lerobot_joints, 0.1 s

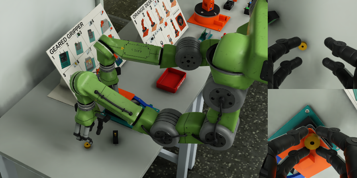R joints -21 27 42 29 139 120 -161, 598 4 940, 0 0 -100, 78 -63 0, 10, tips 18 -13 146, 18 13 146, -18 13 146, -18 -12 146. L joints 6 -1 56 58 117 151 20, 531 245 973, 0 0 -100, 1 100 0, 34, tips 19 25 147, 18 -25 147, -18 -24 147, -18 25 146. Torso joints 782. Base. Camera -109 1068 2130, 36 -65 -67, -88 -48 0
{"right_j1.pos": -21.4, "right_j2.pos": 26.7, "right_j3.pos": 41.8, "right_j4.pos": 28.8, "right_j5.pos": 138.7, "right_j6.pos": 120.2, "right_j7.pos": -160.9, "right_grip.pos": 8, "right_thumb_x.pos": 18.4, "right_thumb_y.pos": -13.1, "right_thumb_z.pos": 146.4, "right_index_x.pos": 18.4, "right_index_y.pos": 12.7, "right_index_z.pos": 146.4, "right_middle_x.pos": -18.4, "right_middle_y.pos": 12.8, "right_middle_z.pos": 146.3, "right_ring_x.pos": -18.4, "right_ring_y.pos": -12.3, "right_ring_z.pos": 146.2, "left_j1.pos": 6.0, "left_j2.pos": -0.6, "left_j3.pos": 56.3, "left_j4.pos": 58.4, "left_j5.pos": 117.5, "left_j6.pos": 151.2, "left_j7.pos": 20.5, "left_grip.pos": 27, "left_thumb_x.pos": 18.9, "left_thumb_y.pos": 25.2, "left_thumb_z.pos": 146.6, "left_index_x.pos": 18.4, "left_index_y.pos": -25.0, "left_index_z.pos": 146.8, "left_middle_x.pos": -18.4, "left_middle_y.pos": -24.5, "left_middle_z.pos": 146.6, "left_ring_x.pos": -18.4, "left_ring_y.pos": 25.1, "left_ring_z.pos": 146.4, "t1.pos": 781.6, "forward.pos": 0.0, "left.pos": 0.0, "turn_left.pos": 0.0}

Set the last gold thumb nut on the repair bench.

{"right_j1.pos": -21.4, "right_j2.pos": 26.6, "right_j3.pos": 42.0, "right_j4.pos": 29.0, "right_j5.pos": 138.7, "right_j6.pos": 120.3, "right_j7.pos": -160.7, "right_grip.pos": 10, "right_thumb_x.pos": 18.3, "right_thumb_y.pos": -14.3, "right_thumb_z.pos": 146.6, "right_index_x.pos": 18.4, "right_index_y.pos": 14.3, "right_index_z.pos": 147.0, "right_middle_x.pos": -18.4, "right_middle_y.pos": 14.3, "right_middle_z.pos": 146.7, "right_ring_x.pos": -18.4, "right_ring_y.pos": -14.7, "right_ring_z.pos": 146.7, "left_j1.pos": 6.0, "left_j2.pos": -0.7, "left_j3.pos": 56.4, "left_j4.pos": 58.4, "left_j5.pos": 117.4, "left_j6.pos": 151.2, "left_j7.pos": 20.4, "left_grip.pos": 27, "left_thumb_x.pos": 18.9, "left_thumb_y.pos": 25.5, "left_thumb_z.pos": 146.6, "left_index_x.pos": 18.4, "left_index_y.pos": -24.8, "left_index_z.pos": 146.8, "left_middle_x.pos": -18.4, "left_middle_y.pos": -24.8, "left_middle_z.pos": 146.6, "left_ring_x.pos": -18.4, "left_ring_y.pos": 25.2, "left_ring_z.pos": 146.7, "t1.pos": 781.6, "forward.pos": 0.0, "left.pos": 0.0, "turn_left.pos": 0.0}
